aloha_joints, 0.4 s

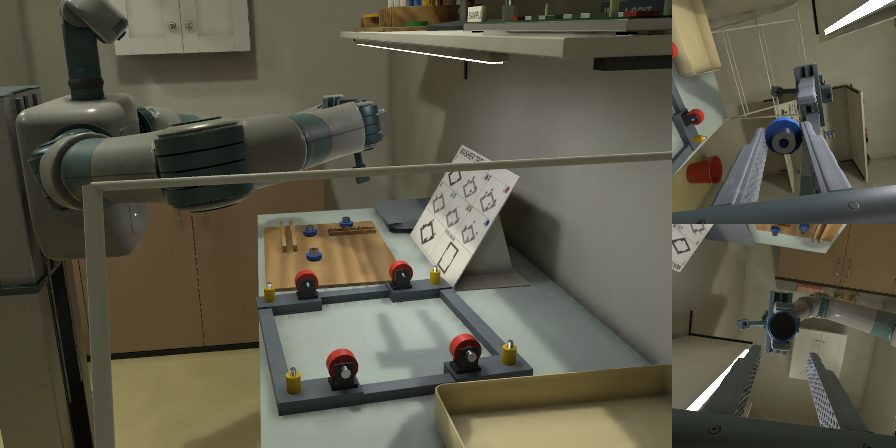R joints 107 57 -102 114 -1 35 -82, 541 -64 412, 0 99 -12, -100 0 0, 54. L joints 74 46 -67 112 -33 34 28, 547 -9 378, -5 -100 -3, -5 -3 100, 40. Torso joints 662. Base. Camera 401 -1333 594, 10 95 -29, 99 -11 -3
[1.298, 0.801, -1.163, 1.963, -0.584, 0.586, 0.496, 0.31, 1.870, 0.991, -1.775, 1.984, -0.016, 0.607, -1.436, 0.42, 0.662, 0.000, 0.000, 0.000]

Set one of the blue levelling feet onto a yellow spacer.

[1.215, 0.775, -1.086, 2.019, -0.526, 0.442, 0.480, 0.01, 1.870, 0.991, -1.775, 1.983, -0.016, 0.607, -1.436, 0.42, 0.662, 0.000, 0.000, 0.000]
